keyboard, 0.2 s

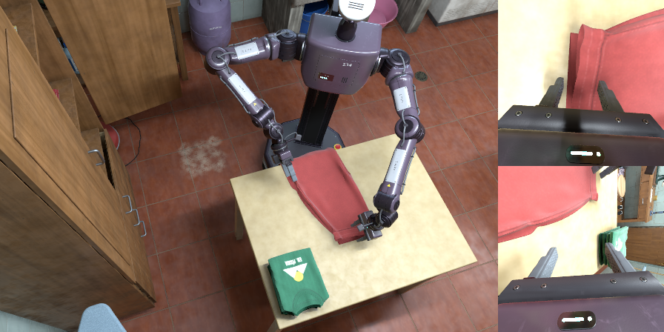R 226 1568 767, 39 64 -67, 19 -76 -62, 80. L 514 1692 564, -30 95 1, -29 -10 95, 57. Base. Camera 2505, 3 89 46, 100 -3 0

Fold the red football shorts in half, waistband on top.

L> f5
